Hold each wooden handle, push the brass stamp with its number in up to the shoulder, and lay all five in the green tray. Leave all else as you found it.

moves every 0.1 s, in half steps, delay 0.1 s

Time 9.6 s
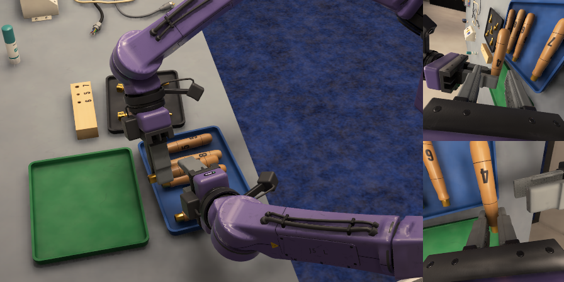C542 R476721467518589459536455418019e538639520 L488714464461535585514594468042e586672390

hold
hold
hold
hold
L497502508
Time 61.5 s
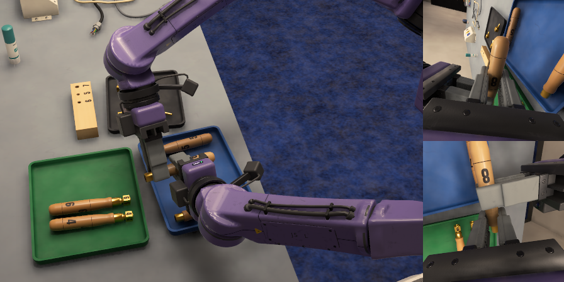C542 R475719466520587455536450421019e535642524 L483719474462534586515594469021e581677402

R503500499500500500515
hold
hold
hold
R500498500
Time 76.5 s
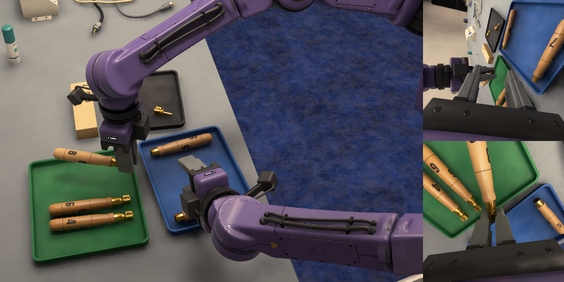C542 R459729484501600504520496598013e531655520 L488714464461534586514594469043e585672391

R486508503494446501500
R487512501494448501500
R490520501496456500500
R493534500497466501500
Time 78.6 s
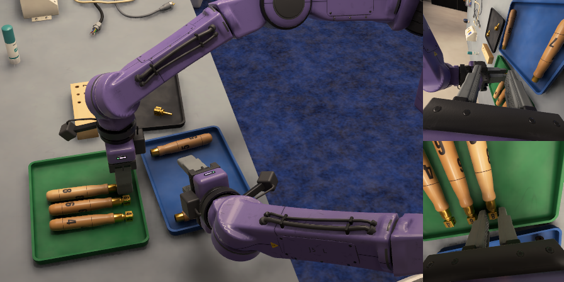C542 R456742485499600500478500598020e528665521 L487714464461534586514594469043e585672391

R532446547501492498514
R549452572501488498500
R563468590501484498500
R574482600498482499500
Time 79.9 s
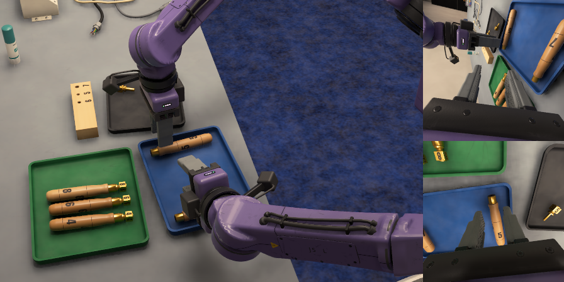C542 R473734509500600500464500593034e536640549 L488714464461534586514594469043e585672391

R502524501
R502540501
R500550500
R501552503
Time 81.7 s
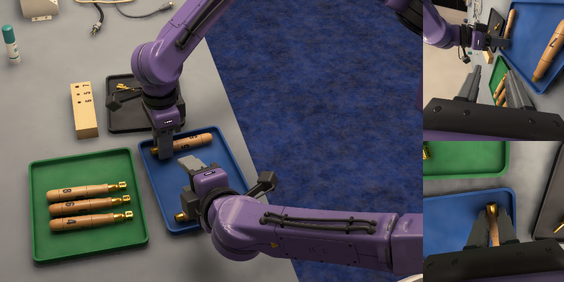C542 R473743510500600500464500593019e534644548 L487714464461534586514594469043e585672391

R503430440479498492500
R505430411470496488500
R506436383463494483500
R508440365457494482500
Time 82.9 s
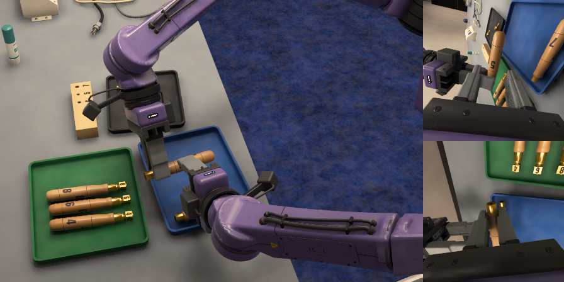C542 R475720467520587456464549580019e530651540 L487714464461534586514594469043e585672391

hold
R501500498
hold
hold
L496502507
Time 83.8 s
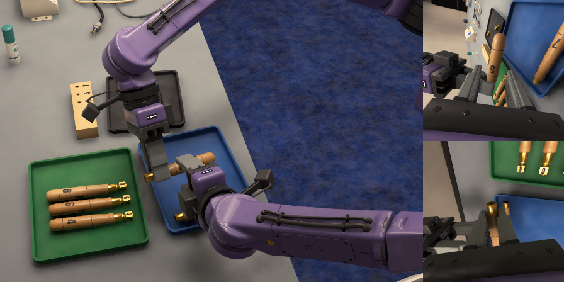C542 R476719466521587454464550579019e530652539 L486715466461534586515594469043e584673393

L480516542
L483514537
L488512530
L492508521
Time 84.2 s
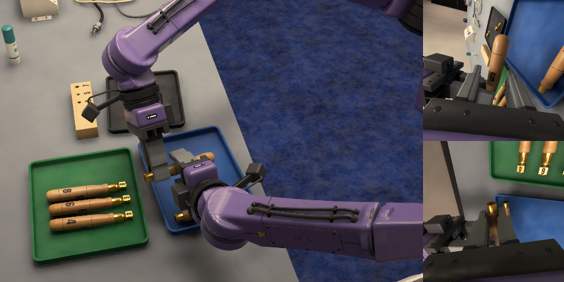C542 R476719466521587454464550579019e530652539 L483717472461534586515594470043e581675399

hold
hold
hold
hold
L502498501500500500460
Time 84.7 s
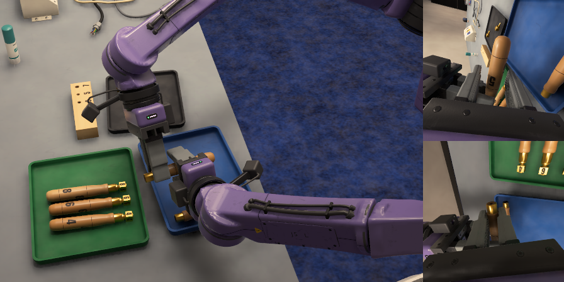C542 R476719466521587454464550579019e530652539 L482718474461534586515594470043e581676402

L502498501500500500460
L500498500500500500474
L500498500
R500500500500500500515
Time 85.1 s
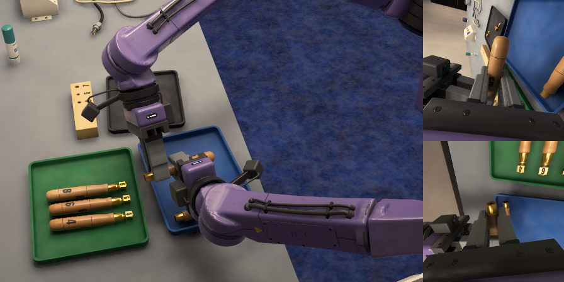C542 R475719466521587454464550579019e530652539 L482718474461534586516594470021e581676402

hold
hold
hold
R499494502
R497484508
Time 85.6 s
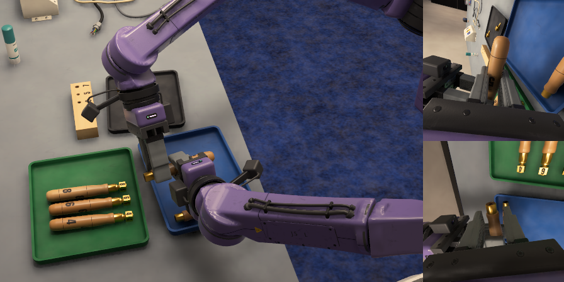C542 R475719466521587454464550579034e530652539 L482718474461534586515594470021e581676402

R493474522502502501500
R487464542503506502500
R486470567508514503492 L510500506502504501500
R486486593514522504500 L526498522503512502500
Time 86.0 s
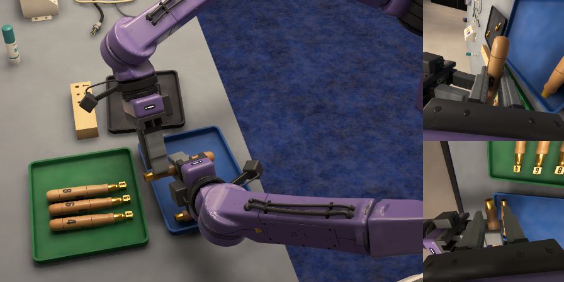C542 R474716470519587455465549580034e531650541 L482718474461534586515594470021e581676402

R486508615520532506500 L550498541507522504500
R487526627525538506500 L571496560510534506500
R488538634529542507500 L581498566513538506500
R487544639530544505500 L579498562513536506500
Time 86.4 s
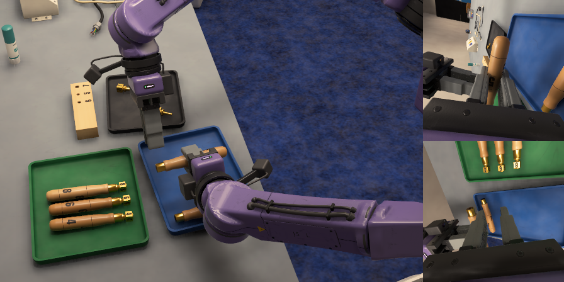C542 R472716486510592461477540589026e534645550 L489718480470530591510595471021e581677401

R489546640530544505500 L560498548512528503500
R489546640529544502500 L538498529508518503500
R489546640531544501500
R489546640532544499500
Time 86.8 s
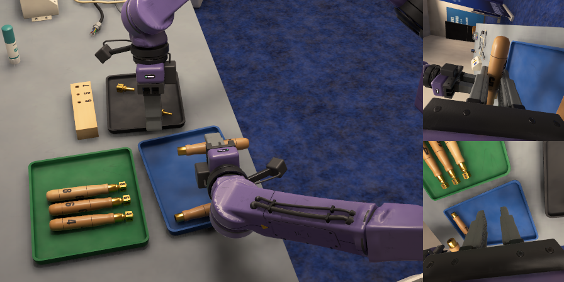C542 R470723507500597474498526597026e539641559 L498718488483525595504597476021e581680401

R490546638531544496500
R490544638531542496500
R490540627528540494500
R492532609525534495500
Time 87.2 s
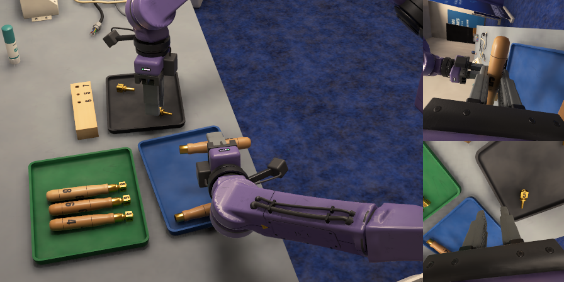C542 R468730529498599490521510597026e540640561 L499718488484524596504597476021e581680402

R494524579518526495500
hold
R499506521
hold
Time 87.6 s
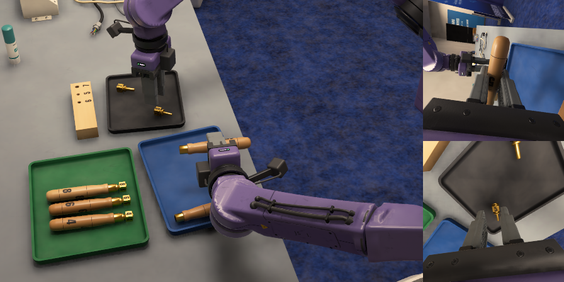C542 R467734541500600499534501594026e540641561 L499718488484524596504597476021e581680402

hold
hold
R500510500
R499522502
R499538502
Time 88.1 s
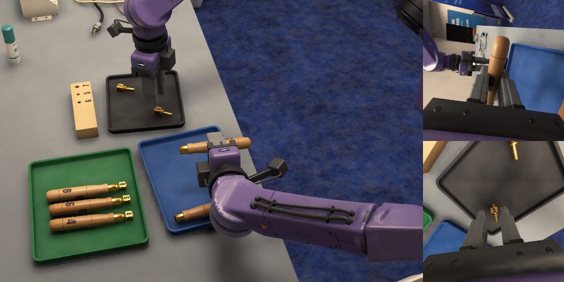C542 R467735541500600500535500594026e540641561 L499718488484524596504597476021e581680402

R501548503
R501550503
R501542503502500501500
R501528503
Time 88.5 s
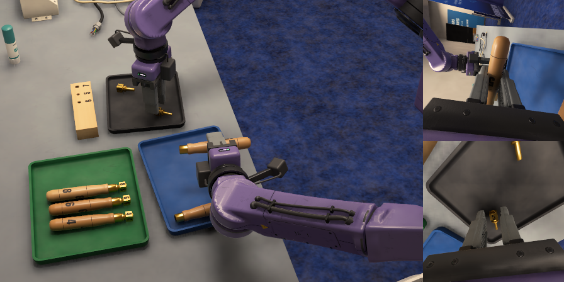C542 R467742542500600500535500594026e538644560 L499718488484524596504597476021e581680402

R500514500
hold
hold
R500500500
R500500500500500500474
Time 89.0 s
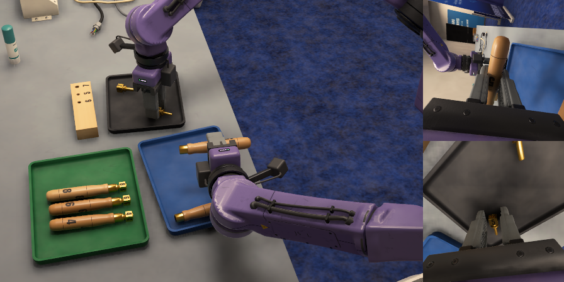C542 R467744542500600500535500594026e537645560 L499718488484524596504597476021e581680402

hold
hold
hold
R500490500
R501476498
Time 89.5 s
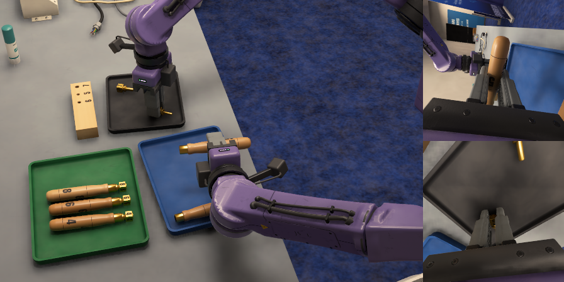C542 R467744542500600500534500594013e537645560 L499718488484524596504597476021e581680402

R500458488500496500500
R501442472501492498500
R501438446501486498500
R499440416504480498500
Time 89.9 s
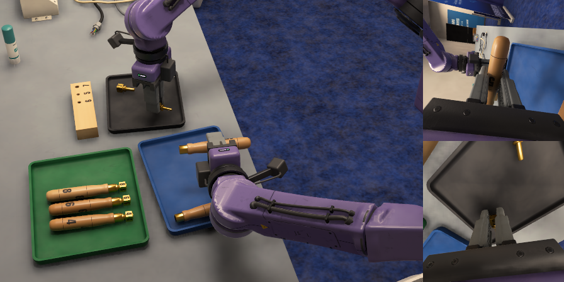C542 R467740541500600500533500594013e538643560 L499718488484524596504597476021e581680402

R498450392504476498500
R498456373504472498500
R499460364503468499500
R500462360503466499500
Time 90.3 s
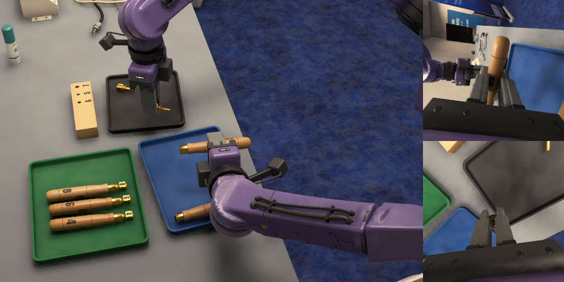C542 R467731527501600502522498597013e537640552 L499718488484524596504597476021e581680402

R500462360504466500500
R500464360504466500500
R500464360504468500500
R498464361503468499500
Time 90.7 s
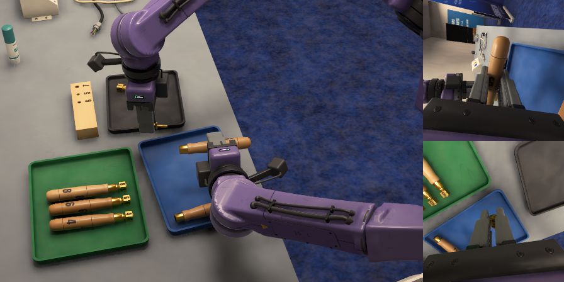C542 R467725506500600505505495600013e535640540 L499718488484524596504597476021e581680402

R505466373503470499500
R516472394503474499500
R528478423502480501500
R535486453
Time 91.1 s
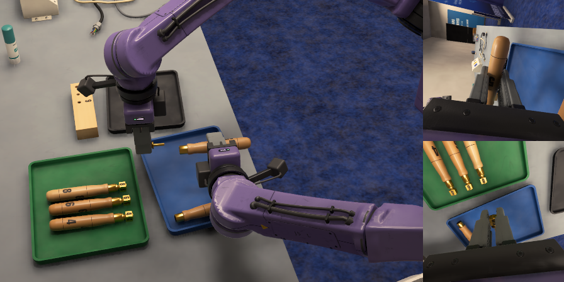C542 R467720486500600507489493599013e535642526 L499718488484524596504597476021e581680402

R533492478
hold
hold
hold
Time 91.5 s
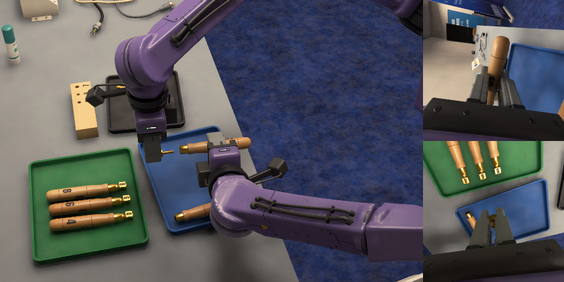C542 R472719480499600507484493598013e537640525 L499718488484524596504597476021e581680402

hold
R502498501
R506496502
R510494504
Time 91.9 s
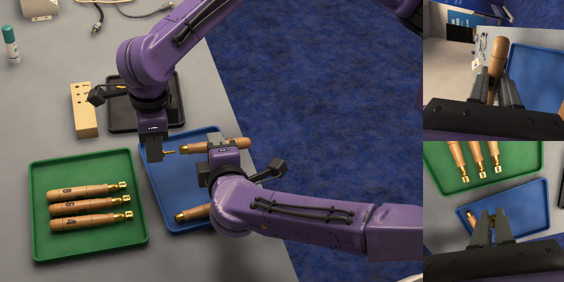C542 R472719480499600507484493598013e537639525 L499718488484524596504597476021e581680402

R512496503
R515496502
R515498502 L498500499
R515498502 L494500498
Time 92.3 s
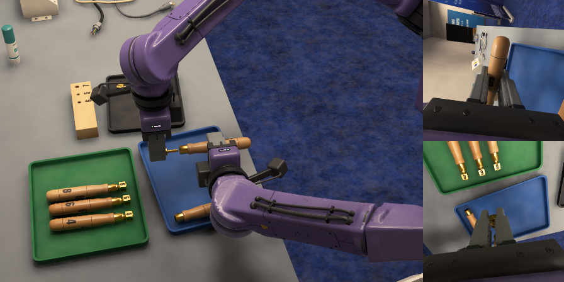C542 R474718480499600507484493598013e537638526 L499718488484524596504597476021e581680402

R517500504 L489500498
R517498504 L487500499
R518498502494500498500 L484498499507500500500
R519498500483498494500 L481496497518498502500
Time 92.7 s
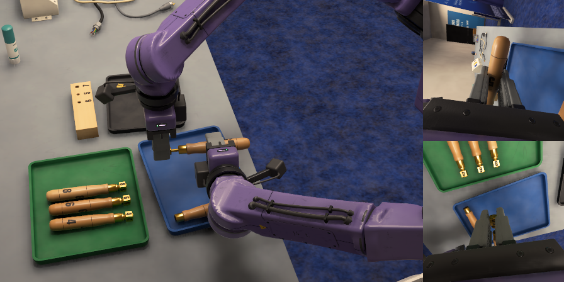C542 R475718481498600507484493598013e538636527 L498718488485524596503597476021e580681403

R516500501471498493500 L485496498531498503500
R514500500463498491500 L486494496537496505500
R514500500472500492500 L484496495
R513500501494500494500 L487498494506496499500
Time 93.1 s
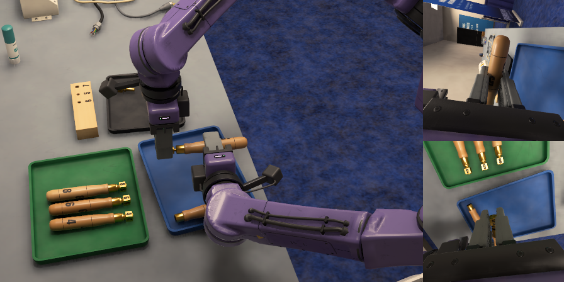C542 R476718481499600495483504598013e538635534 L497718488485512598501599488021e580687406

R513500501517500499500 L488502492483496496500
R513500499535500501500 L489504491468496494500
R513500499535500501500 L489504488467496496500
L489502491476496497500
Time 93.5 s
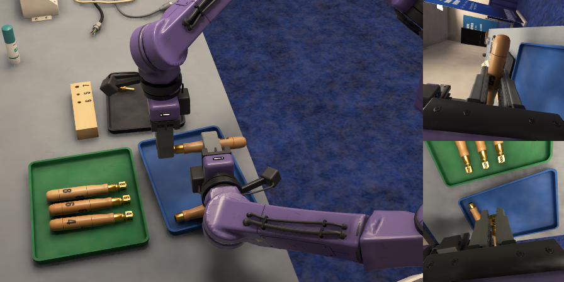C542 R477718481499600499484501599013e539634531 L496718488485516598502599484021e580685406

R509502501513500499500
R504502500 L495500497
R500502500 L499500497
R497500498 L503498495
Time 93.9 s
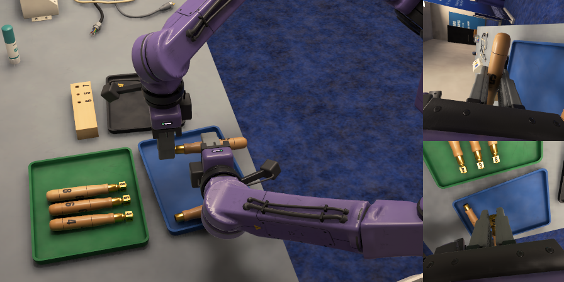C542 R477718481498600506484493598013e539634528 L496718488485523596503597477021e580682406

L505498496
R494500501
hold
hold
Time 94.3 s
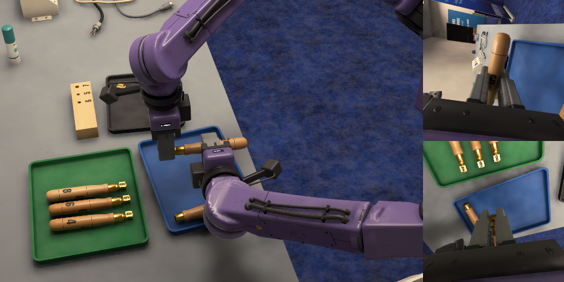C542 R477718481500600507484493598013e539635527 L496718487484524596504597477021e580681404

hold
hold
L500500500500500500500
hold
hold
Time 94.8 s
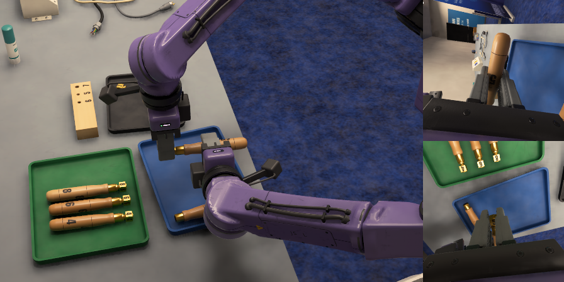C542 R477718481500600507484493598013e539636527 L496718487484524596504597476021e580681404

hold
hold
R497498501 L500500500
hold
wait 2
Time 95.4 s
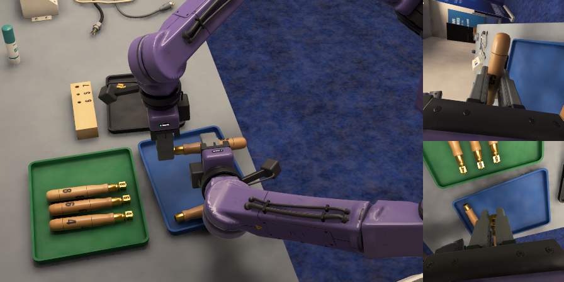C542 R477718481500600507484493598013e539636527 L496718488484524596504597476021e580682405

hold
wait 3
R504500500 L500500500500500500513
R508500503 L501500498
R508500505 L506498490
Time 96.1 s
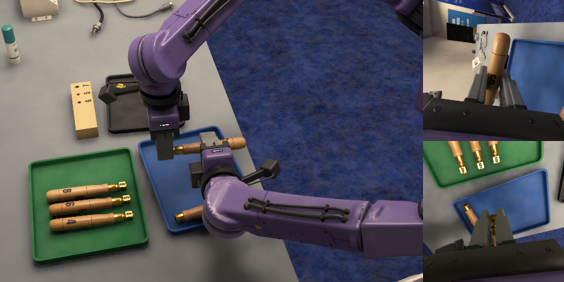C542 R477718481499600507484493598013e539636527 L496718488484524596504597476034e580682405

R506500509500502500500 L513494480498500499500
R500502512500510500500 L517490463494500498500
R496504514500520500500 L517486447485500498500
R490506512500534500500 L518486438474502495500
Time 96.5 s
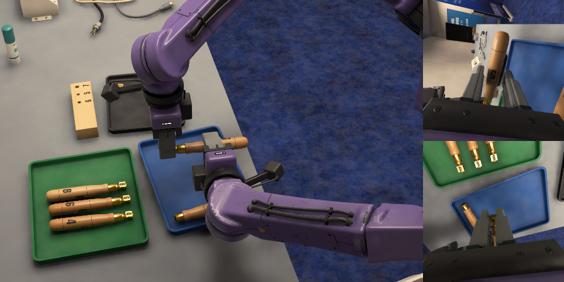C542 R478718482499600507486493599013e539635528 L497717484484525595504597475034e581680402

R488508511500544500500 L519488436464502493500
R487506509500550500500 L521490437458502492500
R487506509500554500500 L523490439452500490500
R486506507497554501500 L523490439449500491500
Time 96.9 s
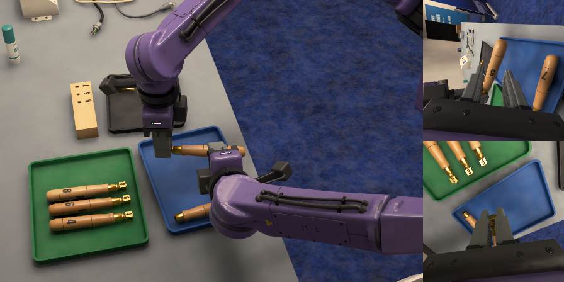C542 R476720484501600507508493599013e539635527 L500715475485542590507591459034e583670396

R486508507497556501500 L523490439448500493500
R486508507499554502500 L523492439448500493500
R486506507500556500500 L521492442450500492500
R487506506500554500500 L519494448455500493500
